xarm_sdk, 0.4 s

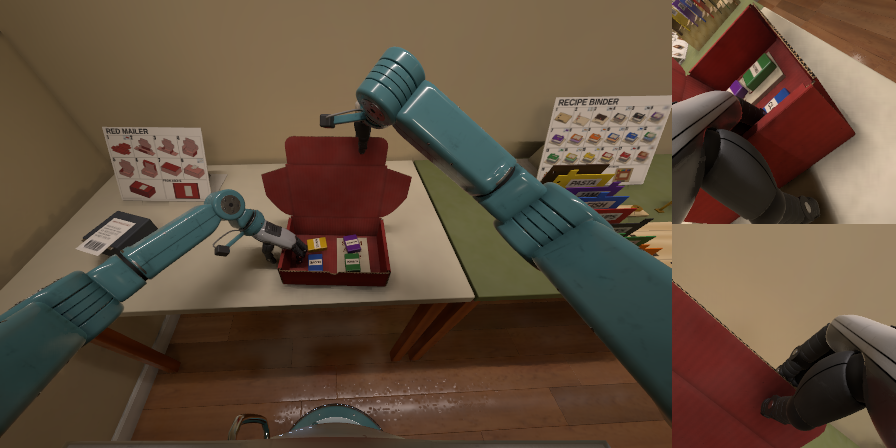R 626 -59 292, 25 -1 -97, 97 -2 25, 2, tips 15 36 125, 21 54 125, 4 53 126. L 500 138 18, 0 1 -100, -5 100 1, 52, tips 15 -13 125, 21 -81 125, 4 -80 125. Base. Head 0 48. Camera 137 0 565, 67 0 -74, 0 -100 0
right.set_servo_cartesian([626.1, -59.1, 291.6, 165.7, 0.0, 88.6])
right.set_gripper_position(20)
right.move_thumb(15.1, 35.9, 125.0)
right.move_index(21.0, 53.7, 125.3)
right.move_middle(4.3, 52.6, 125.7)
left.set_servo_cartesian([499.9, 137.9, 17.6, 179.5, 0.2, -177.2])
left.set_gripper_position(465)
left.move_thumb(15.2, -13.2, 124.5)
left.move_index(20.8, -81.0, 125.3)
left.move_middle(4.0, -80.3, 125.2)
base.move(0.0, 0.0, 0.0)
head.move(0.0, 48.0)

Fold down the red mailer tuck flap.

right.set_servo_cartesian([627.4, -59.1, 290.3, 165.8, 0.0, 88.6])
right.set_gripper_position(0)
right.move_thumb(20.1, 75.8, 103.3)
right.move_index(18.8, 30.6, 112.2)
right.move_middle(5.2, 38.4, 117.8)
left.set_servo_cartesian([498.3, 139.8, 7.9, 178.0, -0.1, -177.1])
left.set_gripper_position(483)
left.move_thumb(15.1, -13.3, 124.5)
left.move_index(22.8, -83.9, 126.2)
left.move_middle(3.3, -81.6, 126.1)
base.move(0.2, 0.1, 0.0)
head.move(-0.2, 48.0)
